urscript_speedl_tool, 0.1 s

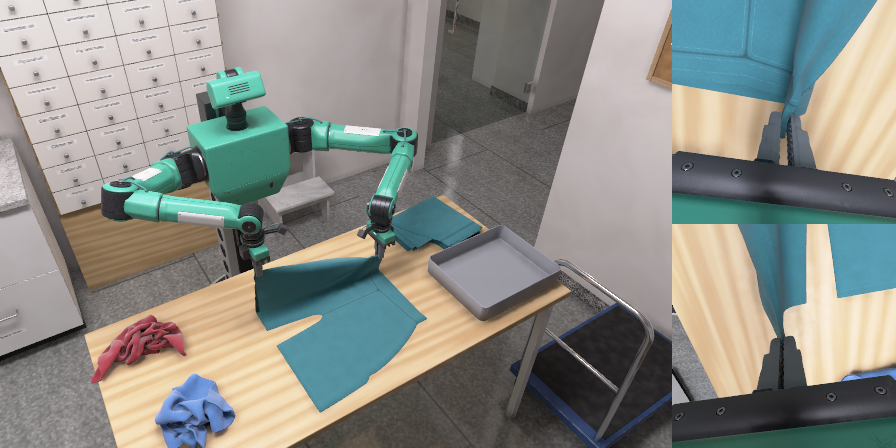R -254 1148 1223, 1 100 -1, 52 -1 -86, 2. L 140 1262 1431, 0 100 1, -52 -1 85, 8. Base. Camera 1369, -1 62 79, 100 1 0

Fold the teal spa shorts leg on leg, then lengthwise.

speedl(in_tool([0.000, 0.000, 0.000, 0.00, 0.00, 0.00]), a=5) # right
rq_move(255) # right
speedl(in_tool([0.000, 0.000, 0.000, 0.00, 0.00, 0.00]), a=5) # left
rq_move(243) # left
set_base([0.221, 0.000, 0.00])
